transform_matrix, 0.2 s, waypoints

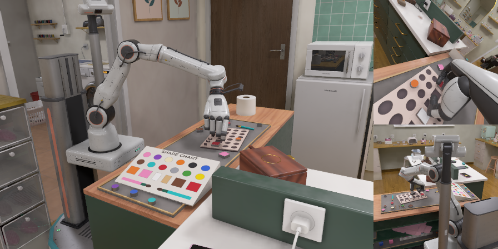R 679 70 31, 0 0 -100, 37 -93 0, 22, tips 23 36 154, 24 97 157, 9 62 105, -14 57 94, -30 56 85. Base. Camera 1099 -1121 535, -42 85 -33, 90 43 -4
matrix: 0.928 0.372 -0.001 0.679 0.372 -0.928 0.002 0.070 0.000 -0.002 -1.000 0.031; gripper: 0.022; thumb: 0.023 0.036 0.154; index: 0.024 0.097 0.157; middle: 0.009 0.062 0.105; ring: -0.014 0.057 0.094; little: -0.030 0.056 0.085
base: 0.000 0.000 0.000

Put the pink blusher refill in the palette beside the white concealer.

matrix: 0.863 0.505 0.010 0.689 0.505 -0.863 0.004 0.043 0.010 0.002 -1.000 0.032; thumb: 0.024 0.037 0.154; index: 0.023 0.097 0.157; middle: 0.009 0.062 0.106
